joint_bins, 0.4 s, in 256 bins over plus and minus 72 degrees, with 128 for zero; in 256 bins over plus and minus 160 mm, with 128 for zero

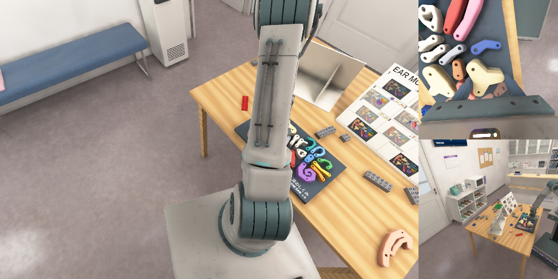R joints 19 42 -19 126 42 19 96, 385 -230 58, 0 0 -100, -17 99 0, 71. Torso joints 522. Base. Head -16 58. Camera -10 131 789, 51 -15 -85, -28 -96 0

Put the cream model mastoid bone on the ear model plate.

131 132 132 127 131 124 125 142 128 128 128 128 128 128
